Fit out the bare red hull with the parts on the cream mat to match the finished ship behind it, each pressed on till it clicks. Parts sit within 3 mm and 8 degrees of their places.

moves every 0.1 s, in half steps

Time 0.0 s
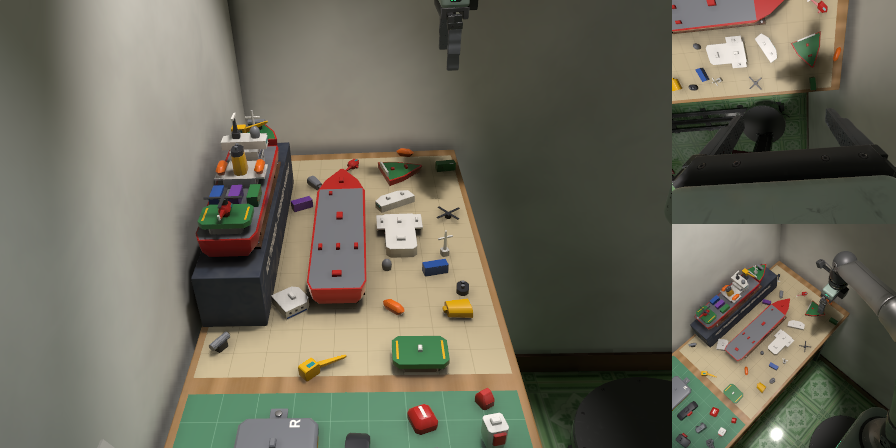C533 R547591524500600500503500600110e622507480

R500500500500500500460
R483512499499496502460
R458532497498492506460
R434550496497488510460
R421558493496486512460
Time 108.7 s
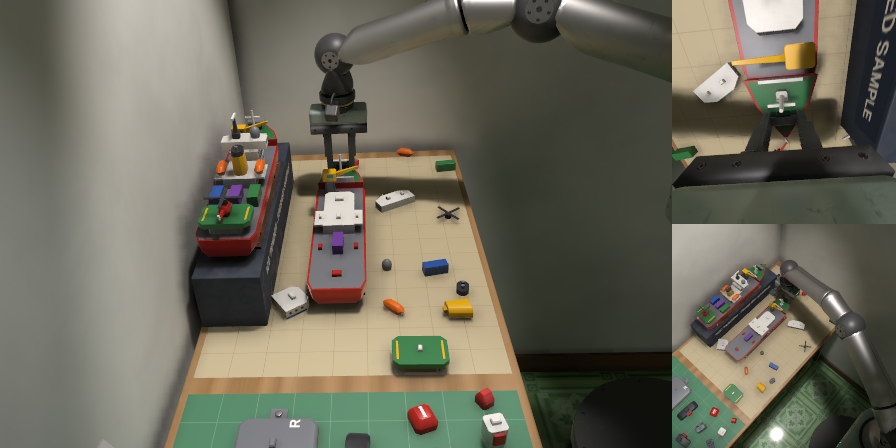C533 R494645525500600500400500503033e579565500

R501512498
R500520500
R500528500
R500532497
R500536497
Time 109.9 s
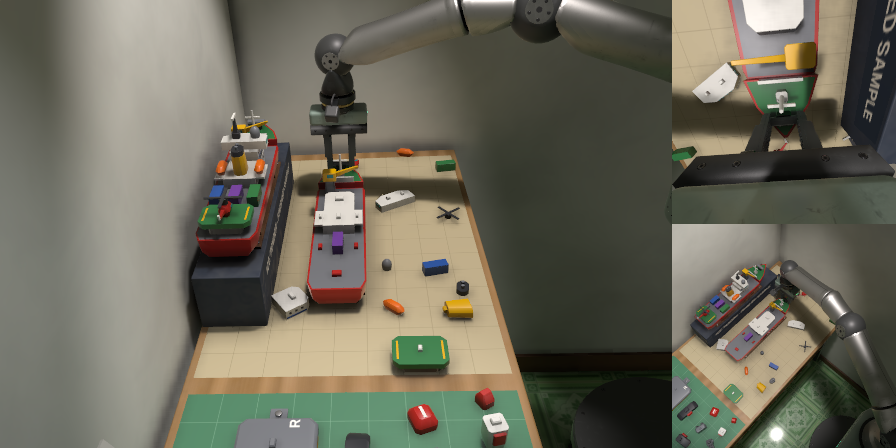C533 R494645525500600500400500503033e579565500

R500496500
hold
hold
R501496498500500500510
hold
hold
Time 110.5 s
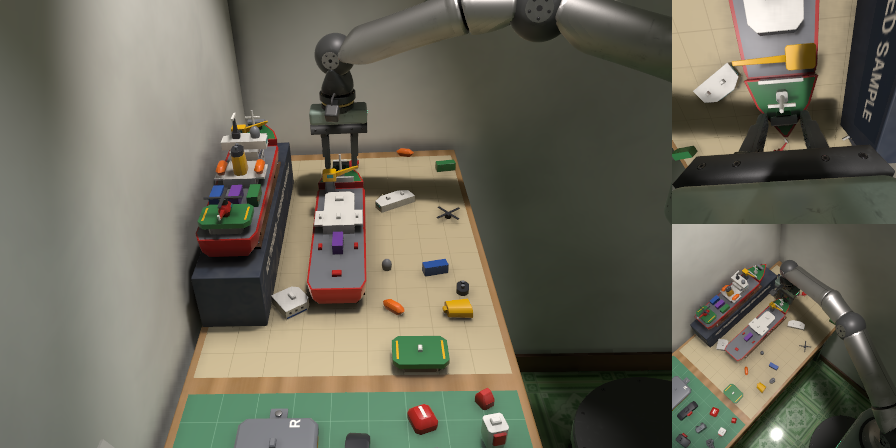C533 R495645525500600500400500503043e579565500

hold
hold
hold
R499472502500504500500
R502448504500512500500
R511458512501530498500
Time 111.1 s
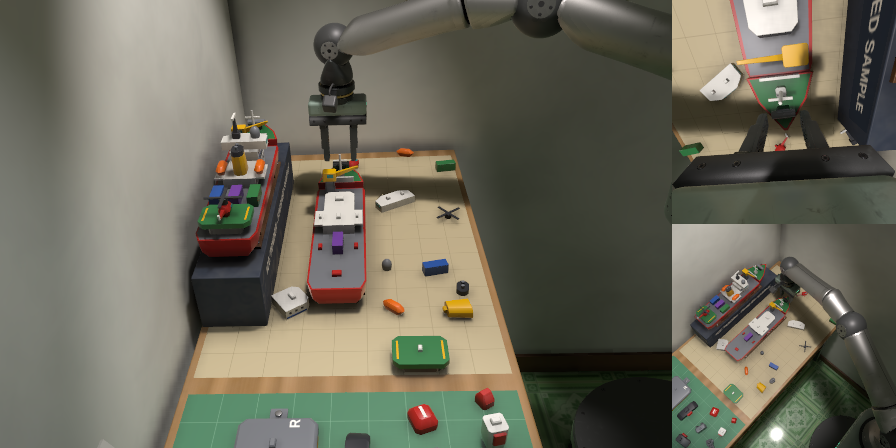C533 R495639525500600500400500507043e580562499

R519486521501548498500
R522500523503558500500
R522506523503560500500
R522510523503560500500
R522510523503560500512
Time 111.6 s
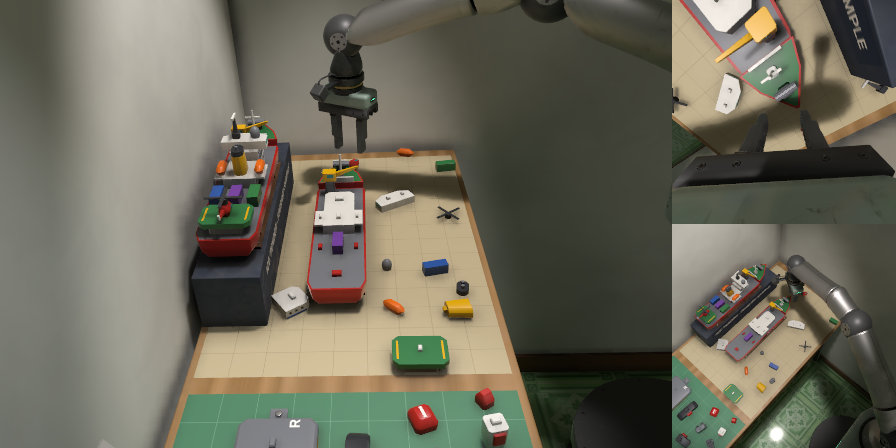C533 R500638531501600502418500557043e582557500

R522506523504558501500
R522508523504558501500
R522508523504560501500
R522510523504560501500
R522508523504558501500
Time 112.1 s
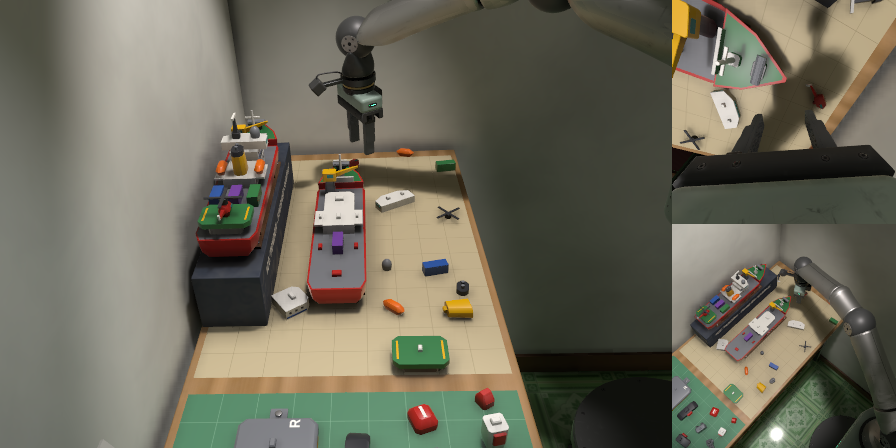C533 R506641538502600505462496592055e584553500

R522508523503558503500
R521508522503560503500
R521508522503560503500
R521508522505558504500
R522508523506558502500
